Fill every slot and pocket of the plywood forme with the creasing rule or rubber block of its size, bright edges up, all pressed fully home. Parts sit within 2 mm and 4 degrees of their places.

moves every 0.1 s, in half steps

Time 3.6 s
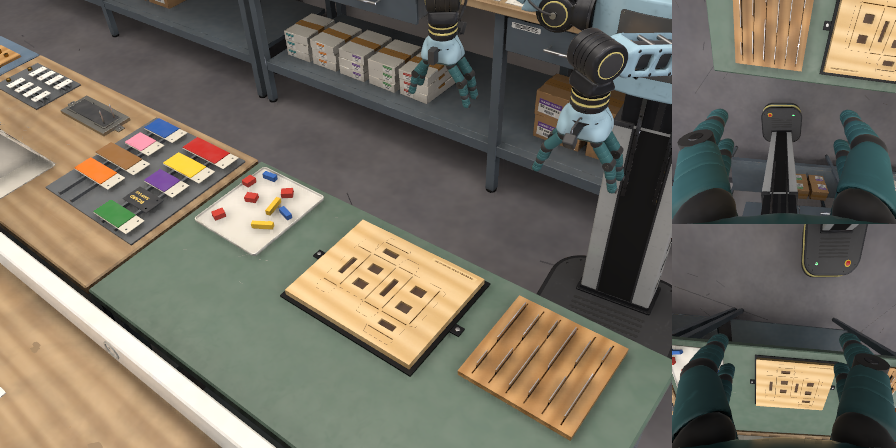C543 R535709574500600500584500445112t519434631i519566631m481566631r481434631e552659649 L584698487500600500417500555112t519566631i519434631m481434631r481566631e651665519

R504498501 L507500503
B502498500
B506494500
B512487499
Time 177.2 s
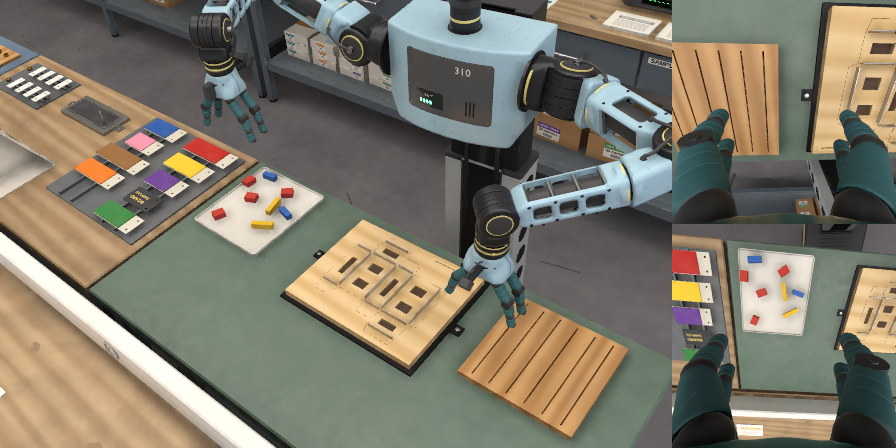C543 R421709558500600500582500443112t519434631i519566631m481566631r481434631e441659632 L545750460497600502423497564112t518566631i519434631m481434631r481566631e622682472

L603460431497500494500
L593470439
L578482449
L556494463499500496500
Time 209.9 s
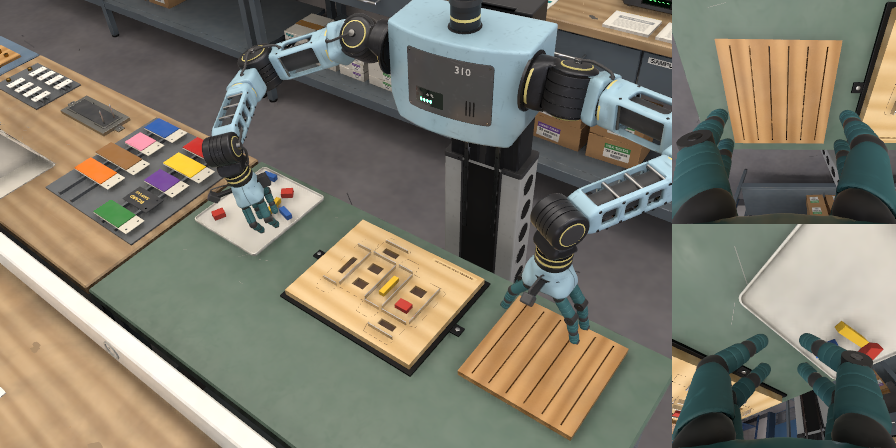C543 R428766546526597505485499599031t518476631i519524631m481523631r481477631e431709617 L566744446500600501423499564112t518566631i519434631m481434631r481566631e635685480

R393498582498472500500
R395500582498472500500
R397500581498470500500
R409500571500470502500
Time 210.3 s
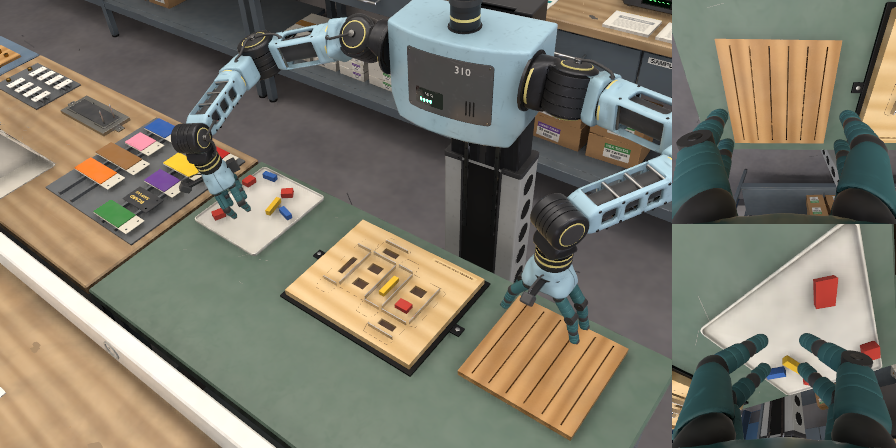C543 R409766561525596508468500595031t518476631i519524631m481523631r481477631e431704623 L566744446500600501423499564112t518566631i519434631m481434631r481566631e635685480

R423500560500472502500
R447508542500476502500
R466516528500480502500
R484514513
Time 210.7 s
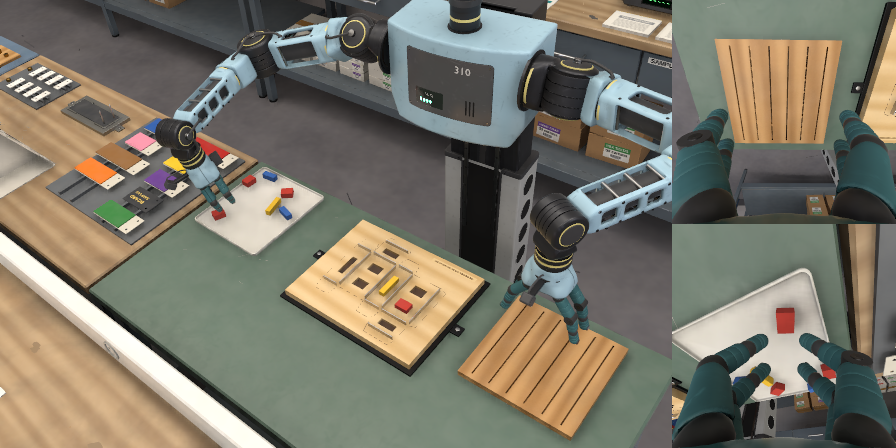C543 R400768568523597512455500589031t518476631i519524631m481523631r481477631e431703623 L566744446500600500423500564112t518566631i519434631m481434631r481566631e635685480

R495508507500494502500
hold
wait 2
R502498500
hold
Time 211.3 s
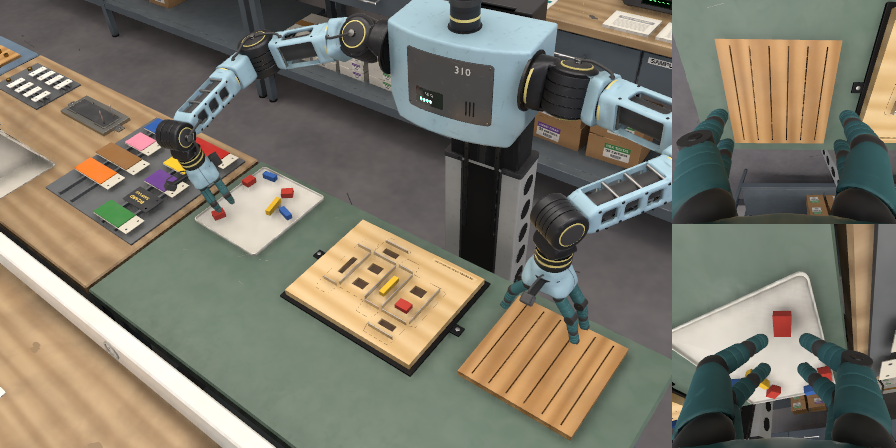C543 R399768568523597512453500588031t518476631i519524631m481523631r481477631e431703623 L566744446500600500423500564112t518566631i519434631m481434631r481566631e635685480

R500506500
R500520500
R500532500
R500534502
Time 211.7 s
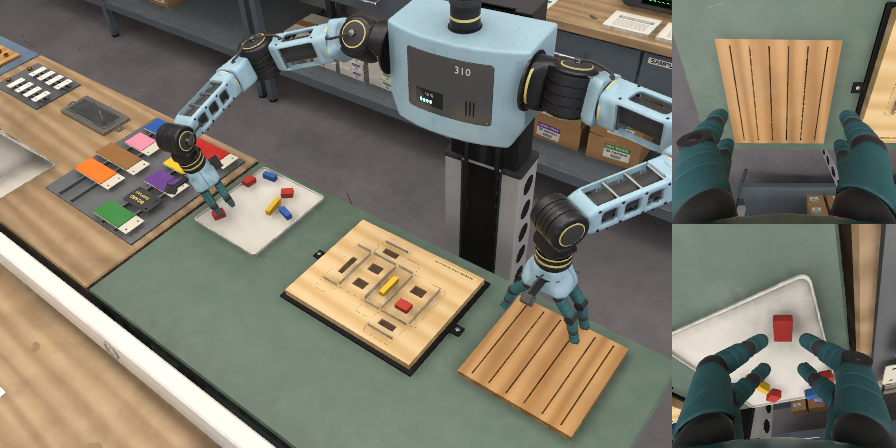C543 R399771568523597512453500589031t518476631i519524631m481523631r481477631e431705622 L566744446500600500423500564112t518566631i519434631m481434631r481566631e635685480

R500528502
hold
hold
hold
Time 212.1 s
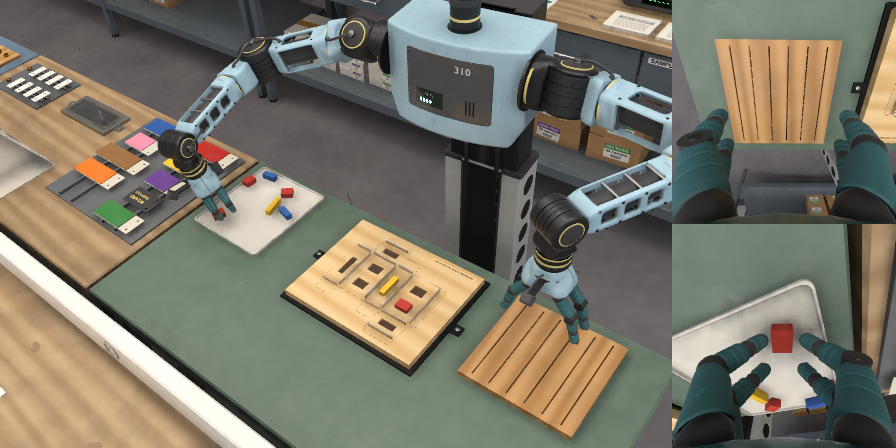C543 R399775568523597512453500588031t518476631i519524631m481523631r481477631e432706621 L566744446500600500423500564112t518566631i519434631m481434631r481566631e635685480

Rt500504500i500495500m500495500r500505500
hold
Rt500504500i500495500m500495500
Rt500504500i500495500m500495500r500505500
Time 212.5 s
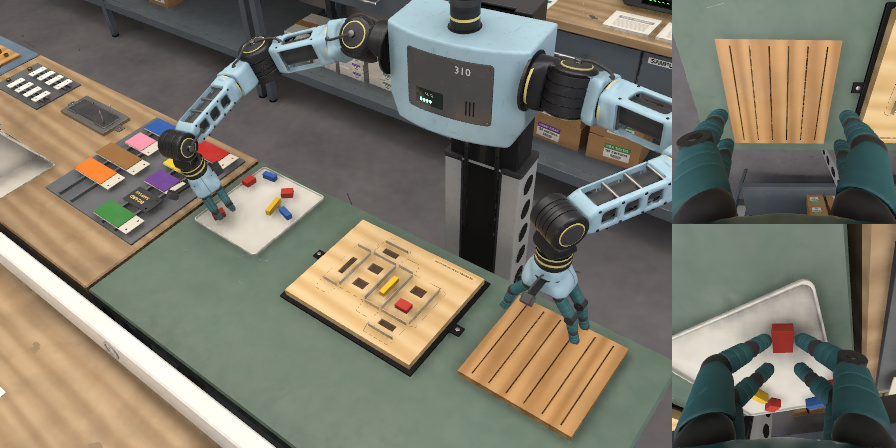C543 R399775568523597512453500588022t518480631i519519631m481518631r481481631e432706621 L566744446500600501423500564112t518566631i519434631m481434631r481566631e635685480

Rt500504500i500495500m500495500r500505500
Rt500504500i500495500m500495500r500505500
Rt500499500i500501500m500495500r500505500
Rm500495500r500505500
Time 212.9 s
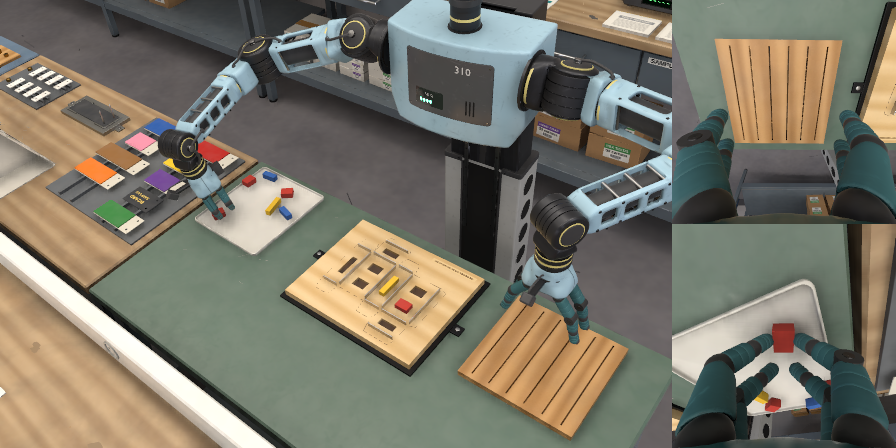C543 R399775568523597512453500588020t518481631i519518632m481513631r481487631e432706621 L566744446500600500423500564112t518566631i519434631m481434631r481566631e635685480

Ri500500499m500495500r500505500
Rm500495500r500505500
Rm500495500r500505500
Rm500495500r500505500
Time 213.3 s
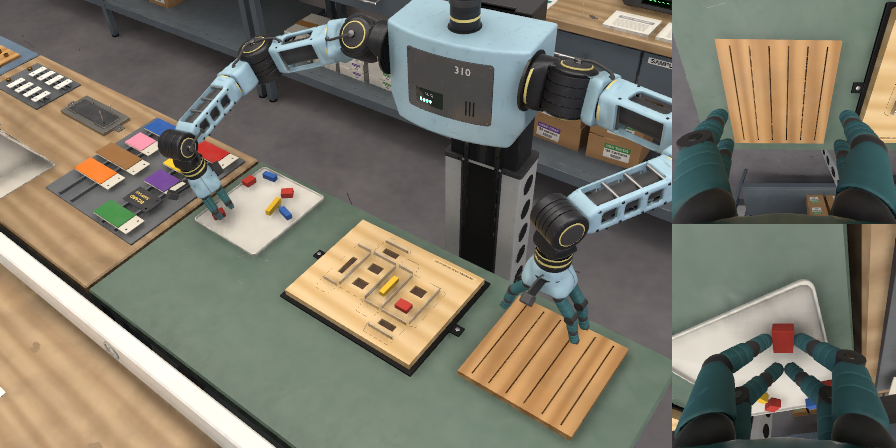C543 R399775568523597512453500588021t518481631i519518631m481507631r481492631e432706621 L566744446500600500423500564112t518566631i519434631m481434631r481566631e635685480

Rt500504499i500494499m500494498r500505498
Rt500514495i500480492m500482490r500518490
R504500499t500522490i500469483m500471479r500529480
R506498499t500523489i500466480m500468476r500531477
